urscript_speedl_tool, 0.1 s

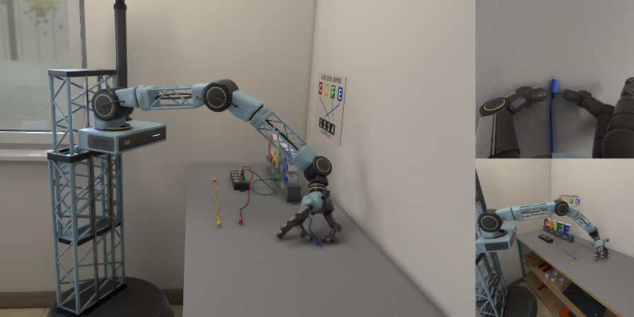R 296 618 1398, -7 71 -70, -99 -13 -4, 26, tips 0 -26 158, 30 125 157, 0 24 160, -30 124 157. Base. Camera 630, 1 24 97, 100 -4 0

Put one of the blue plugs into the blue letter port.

speedl(in_tool([-0.008, 0.001, 0.009, 0.00, 0.00, 0.00]), a=5)
rq_move(212)
set_thumb([0.000, 0.000, 0.000])
set_index([0.000, 0.000, 0.000])
set_middle([0.000, 0.000, 0.000])
set_ring([0.000, 0.000, 0.000])
set_base([0.000, 0.000, 0.00])
